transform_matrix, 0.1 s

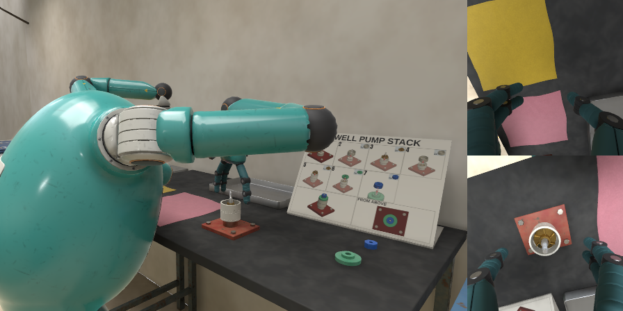R 352 -77 108, 0 1 -100, -5 100 1, 119, tips 0 -68 146, 12 68 147, -12 68 147. L 324 421 167, -1 0 -100, 100 0 -1, 68, tips 0 43 145, 12 -42 146, -12 -42 146. Base. Camera -120 -859 356, 51 85 -15, 86 -52 1
right matrix: -0.999 -0.053 -0.001 0.352 -0.053 0.999 0.012 -0.077 0.000 0.012 -1.000 0.108; gripper: 0.119; thumb: 0.000 -0.068 0.146; index: 0.012 0.068 0.147; middle: -0.012 0.068 0.147
left matrix: -0.004 1.000 -0.006 0.324 1.000 0.004 -0.003 0.421 -0.003 -0.006 -1.000 0.167; gripper: 0.068; thumb: 0.000 0.043 0.145; index: 0.012 -0.042 0.146; middle: -0.012 -0.042 0.146
base: 0.000 0.000 0.000

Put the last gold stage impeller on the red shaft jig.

right matrix: -0.999 -0.054 0.003 0.360 -0.054 0.999 0.009 -0.095 -0.004 0.009 -1.000 0.137; gripper: 0.097; thumb: 0.000 -0.054 0.145; index: 0.012 0.058 0.146; middle: -0.012 0.057 0.146
left matrix: -0.004 1.000 -0.005 0.323 1.000 0.004 -0.003 0.421 -0.003 -0.005 -1.000 0.168; gripper: 0.069; index: 0.012 -0.043 0.146
base: 0.000 -0.001 0.000
